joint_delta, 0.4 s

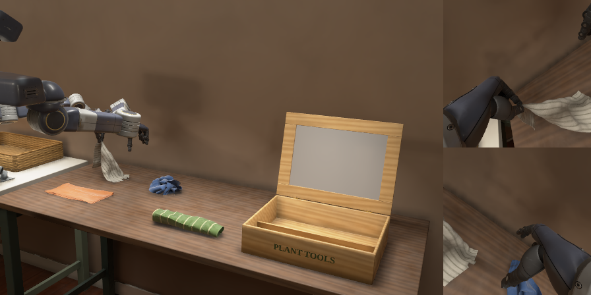R joints 16 80 -83 57 47 -60 48, 710 -90 996, 9 0 -100, 100 0 9, 96, tips 14 -12 123, 25 106 124, 7 106 126, -10 40 66, -21 39 59. L joints 22 76 -76 60 44 -61 41, 711 135 995, 9 0 -100, -100 0 -9, 0, tips 15 -38 125, 17 -51 126, 7 -45 62, -10 -43 56, -22 -42 51. Torso joints 621. Base. Camera -971 -1387 1538, 86 44 -25, 46 -89 2

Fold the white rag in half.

R498498499517490489518500t500500500i500500500m500500500r500500500l500500500 L522494499527497493501500t504465483i507532483m500500500r500500500l500500500 B506494499
